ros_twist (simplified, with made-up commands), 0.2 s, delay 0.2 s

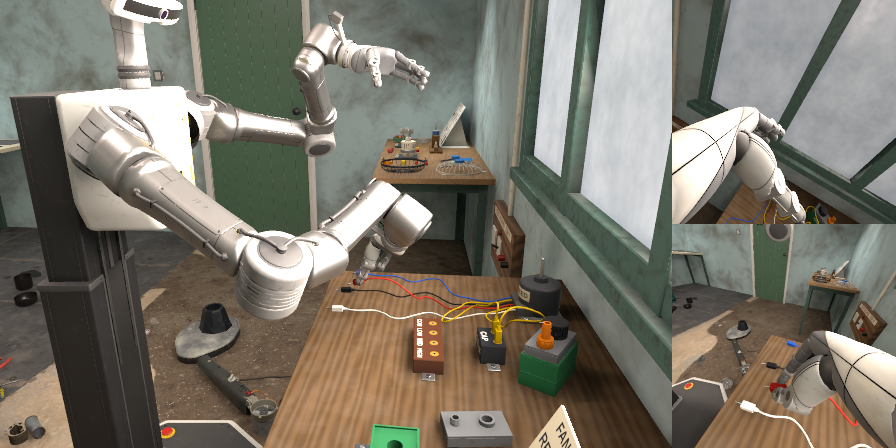R 528 -26 80, -45 7 -89, 13 99 1, 0, tips 17 38 134, 18 60 135, 7 48 69, -11 45 61. L 625 103 513, 41 -77 -49, -89 -46 -3, 104, tips 9 10 133, 25 -112 135, 7 -113 135, -11 -113 131. Base. Camera 508 -1086 547, -3 95 -30, 100 3 -2

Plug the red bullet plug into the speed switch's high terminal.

right_twist: {linear: {x: 0.051, y: -0.122, z: 0.044}, angular: {x: -0.06, y: -0.67, z: -0.03}}
right_gripper: {position: 0.000}
right_thumb: {thumb_x: -0.005, thumb_y: -0.013, thumb_z: 0.009}
right_index: {index_x: -0.004, index_y: 0.010, index_z: 0.010}
right_middle: {middle_x: 0.000, middle_y: 0.005, middle_z: -0.004}
right_ring: {ring_x: 0.000, ring_y: 0.000, ring_z: 0.000}
left_twist: {linear: {x: 0.000, y: 0.000, z: 0.000}, angular: {x: 0.00, y: 0.00, z: 0.00}}
left_gripper: {position: 0.104}
left_thumb: {thumb_x: 0.000, thumb_y: 0.000, thumb_z: 0.000}
left_index: {index_x: 0.000, index_y: 0.000, index_z: 0.000}
left_middle: {middle_x: 0.000, middle_y: 0.000, middle_z: 0.000}
left_ring: {ring_x: 0.000, ring_y: 0.000, ring_z: 0.000}
cmd_vel: {linear: {x: 0.000, y: 0.000}, angular: {z: 0.00}}
